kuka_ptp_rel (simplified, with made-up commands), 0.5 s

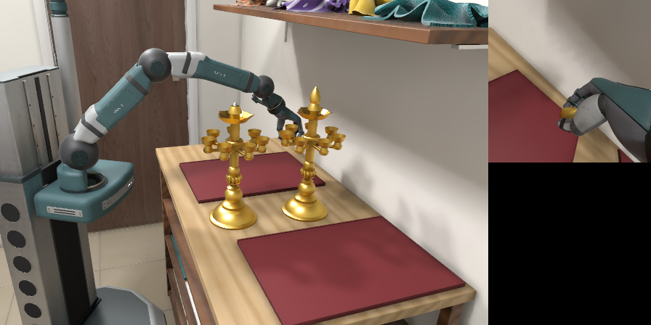R joints -32 38 71 33 0, 649 382 134, 1 1 -100, 85 52 1, 21, tips 15 29 124, 21 64 125, 4 65 126. Torso joints 472. Base. Camera 743 -1002 619, -17 91 -39, 98 19 3

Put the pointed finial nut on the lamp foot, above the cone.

PTP_REL {A1 5.92, A2 -13.64, A3 8.40, A4 5.14, A5 -0.05}
GRIP(5.9)
SET_middle({middle_x 0.6, middle_y -1.1, middle_z -1.0})
